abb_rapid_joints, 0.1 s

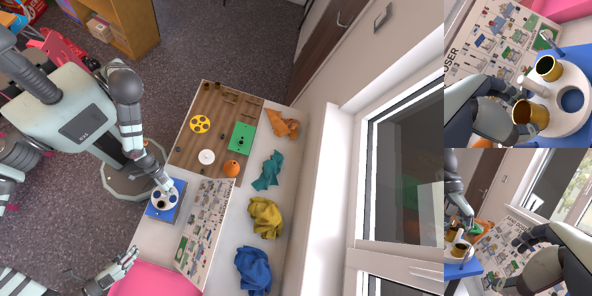R joints 106 54 38 71 -38 -61 -52, 534 -239 1005, -15 64 -75, 48 71 51, 50, tips 13 8 105, 20 71 105, 5 71 105, -8 34 55. L joints 136 -11 36 119 31 17 20, 462 15 914, 0 0 -100, -99 13 0, 29, tips 12 -18 104, 20 -60 105, 6 -59 105, -8 -35 47. Torso joints 728. Base. Camera 677 -5 1829, -14 33 -93, 79 60 10
T_ROB_R: MoveAbsJ [106.2,53.8,37.5,71.2,-37.9,-61.2,-51.7], vmax, fine, tool0;
T_ROB_R: g_MoveTo 49.5;
T_ROB_R: Set_thumb [12.9,8.4,104.8];
T_ROB_R: Set_index [20.2,70.5,105.5];
T_ROB_R: Set_middle [5.1,70.6,105.4];
T_ROB_R: Set_ring [-8.3,34.0,55.2];
T_ROB_L: MoveAbsJ [136.0,-10.7,35.5,118.7,30.5,17.0,19.6], vmax, fine, tool0;
T_ROB_L: g_MoveTo 28.9;
T_ROB_L: Set_thumb [12.4,-18.0,104.3];
T_ROB_L: Set_index [19.9,-59.6,105.0];
T_ROB_L: Set_middle [5.7,-59.3,104.9];
T_ROB_L: Set_ring [-8.2,-35.4,47.4];
Set_torso [728.2];
Set_base [0.0,0.0,0.0];

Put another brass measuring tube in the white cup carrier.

T_ROB_R: g_MoveTo 49.6;
T_ROB_R: Set_thumb [12.5,7.9,104.8];
T_ROB_R: Set_index [20.2,70.7,105.5];
T_ROB_R: Set_middle [5.1,70.8,105.4];
T_ROB_R: Set_ring [-8.3,33.8,55.0];
T_ROB_L: MoveAbsJ [134.0,-10.1,36.1,118.2,32.0,18.2,19.1], vmax, fine, tool0;
T_ROB_L: g_MoveTo 14.3;
T_ROB_L: Set_thumb [13.5,-31.4,101.5];
T_ROB_L: Set_index [19.0,-52.0,103.3];
T_ROB_L: Set_middle [5.5,-53.4,103.1];
T_ROB_L: Set_ring [-8.2,-35.4,47.3];
Set_base [0.0,-0.2,0.0];
